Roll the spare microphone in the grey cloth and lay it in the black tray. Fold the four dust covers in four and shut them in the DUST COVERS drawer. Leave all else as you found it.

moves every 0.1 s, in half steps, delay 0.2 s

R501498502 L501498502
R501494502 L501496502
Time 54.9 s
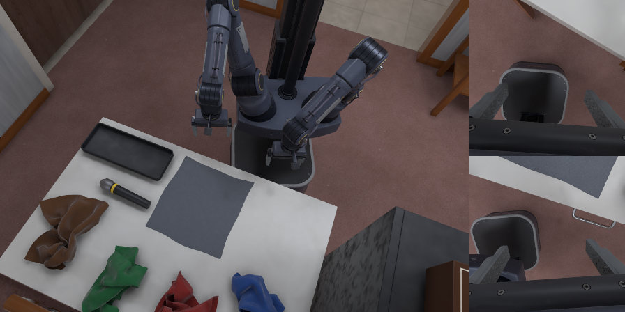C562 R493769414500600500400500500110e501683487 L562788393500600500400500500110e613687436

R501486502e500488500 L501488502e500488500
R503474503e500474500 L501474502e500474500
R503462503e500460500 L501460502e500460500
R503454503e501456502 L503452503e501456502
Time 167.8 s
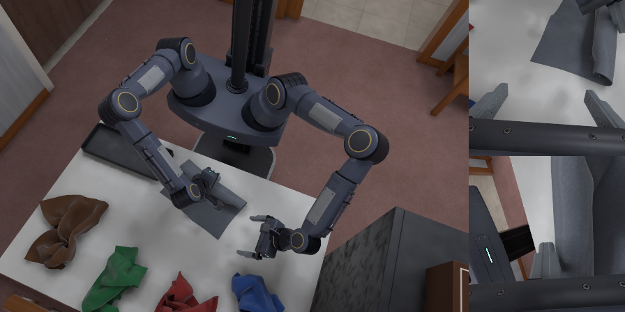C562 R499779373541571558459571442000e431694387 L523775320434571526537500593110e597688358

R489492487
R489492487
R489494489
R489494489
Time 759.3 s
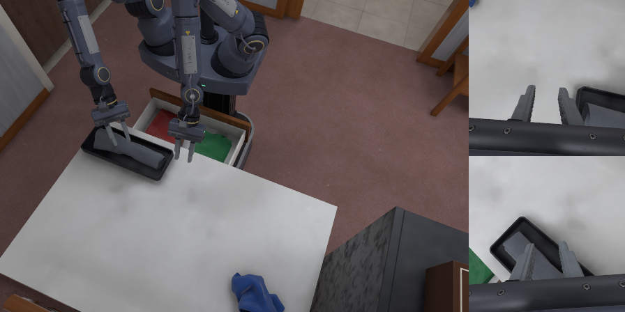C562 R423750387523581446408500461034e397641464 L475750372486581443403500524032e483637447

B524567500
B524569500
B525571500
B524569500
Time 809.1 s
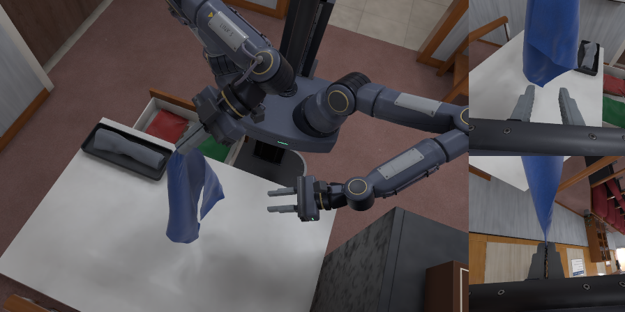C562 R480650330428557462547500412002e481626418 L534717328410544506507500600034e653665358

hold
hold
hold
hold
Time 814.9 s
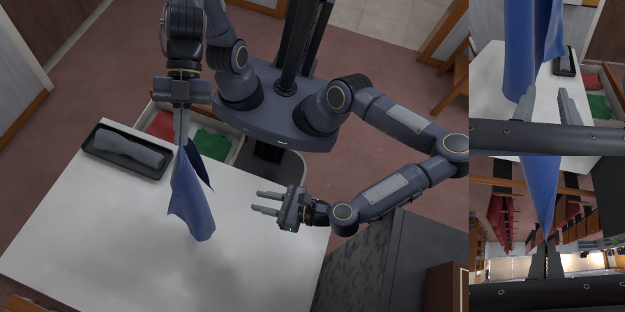C562 R481649333496557418600500496002e479622458 L525715328414538534536499593031e643674344

hold
hold
hold
hold
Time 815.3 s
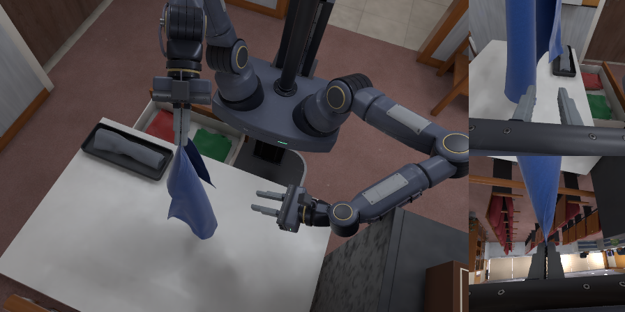C562 R481650332496557418600500496002e478622458 L525715328414538534536499593031e643674344

Re511498502
Re513498501
R503500501
R502506499502496499500 L500498500501502502500
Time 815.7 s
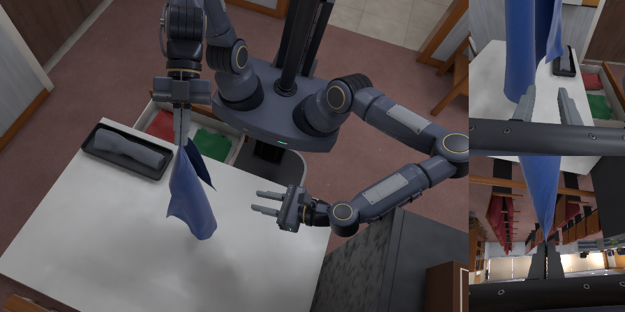C562 R481649333497557418600500496002e479622458 L525715328414538534536499593031e643674344

R504506499500492500500e476510494 L498498501
R501498502500490500500e461516500
R498492505498488501500 L499500496500502500500
R498488507497488499500e446522504 L499500496
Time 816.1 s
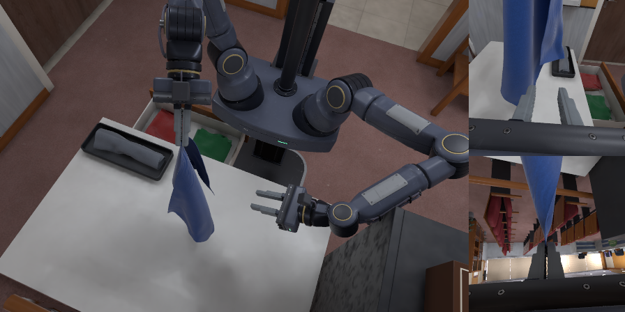C562 R482651332499558419600500499002e477623458 L525715329414537535537499593031e642675344

R499494503497486499500e441528497 L496500495500504500500
R506500498500480500500e421540485 L495500498501506502500
R503502501500478500500e401556476 L493500494501506502500
R502502499502476499500e395570466 L492500490501506502500
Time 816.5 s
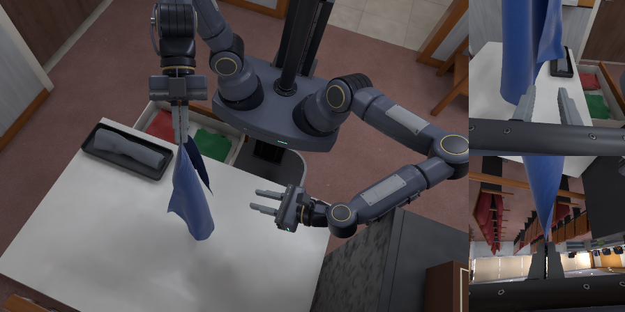C562 R482649334508557418600500509002e463629457 L524714329415537537540499592031e641676343

R503502497502476499500e398582452 L493500488501506502497
R502502495501476502500e402594439 L493502488501506502497
R502502495500476500500e411604425 L495502487503506501500
R502502489502508499500e533468524 L501504491500500500497
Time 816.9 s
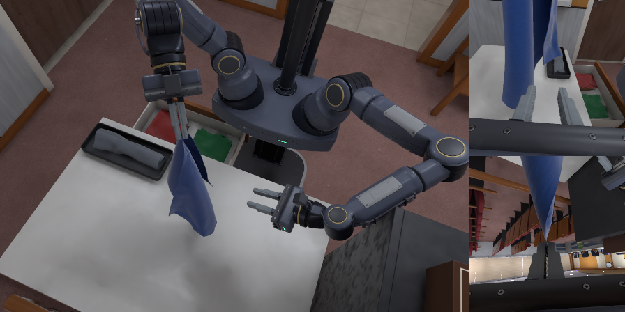C562 R482649336521557420597500526002e443645448 L522714330416536541544500590031e639677341

hold
hold
L505502490
hold
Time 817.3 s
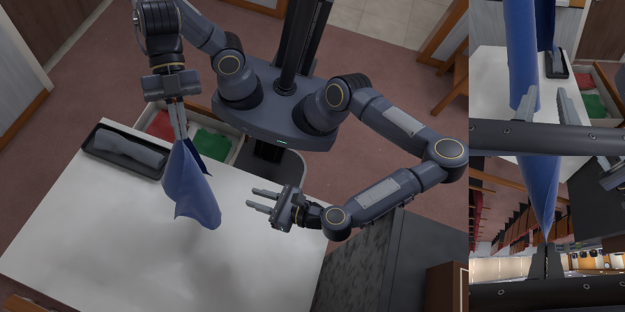C562 R481649335518557420598500522002e447641451 L522714330417536542545500589028e639677341

L500500500500500500500 B500500500
L498500505
L494500511
L494500511
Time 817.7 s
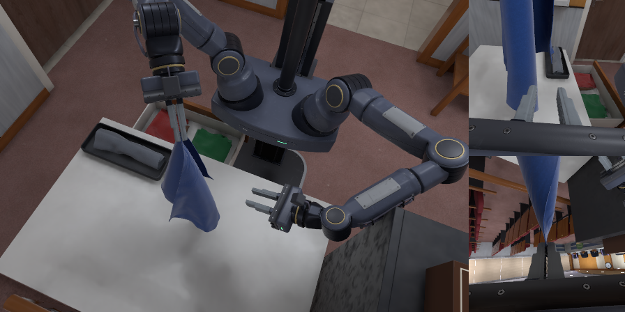C562 R482649334518557420597500522002e447641451 L521714331417536542545500589028e639677341

hold
L500498506
hold
hold
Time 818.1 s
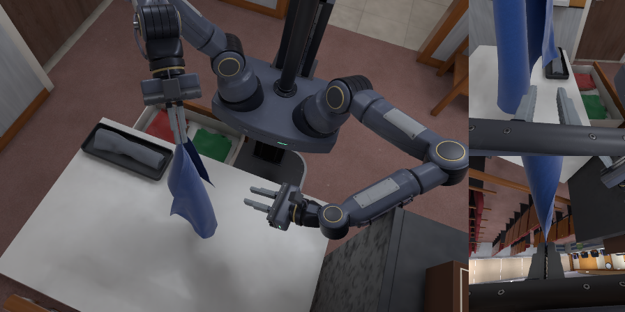C562 R482649334518558420597500522002e447641451 L520714332417536542545500589028e638677341

hold
L501498502
hold
hold
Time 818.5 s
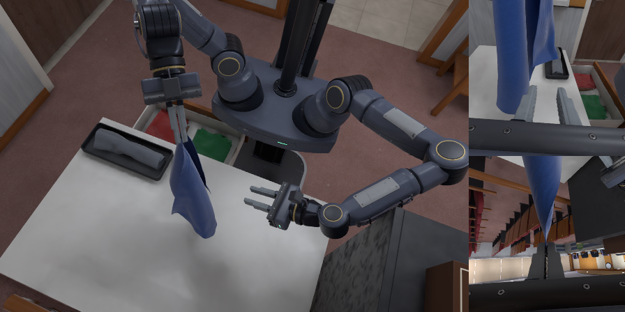C562 R482649334518558420598500522002e447641451 L520715332417536542545500589028e638677341

hold
hold
hold
hold
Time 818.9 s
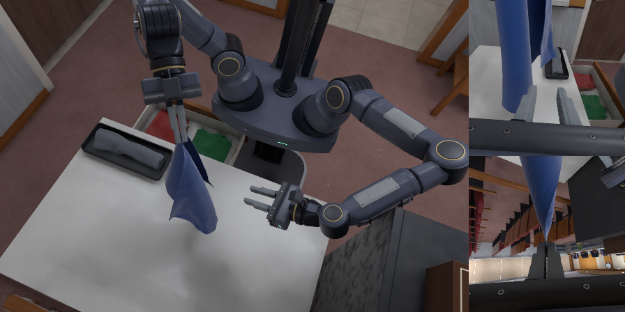C562 R482649334518558420598500522002e447641451 L520714332417536542545500589028e638676341

hold
hold
hold
hold
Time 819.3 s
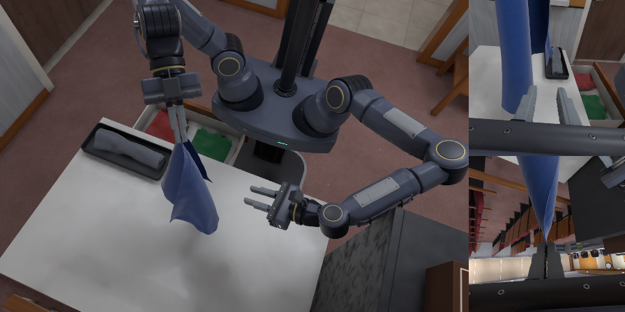C562 R482649334518558420598500522002e447641451 L520714332417536542545500589028e638676341

hold
hold
hold
hold
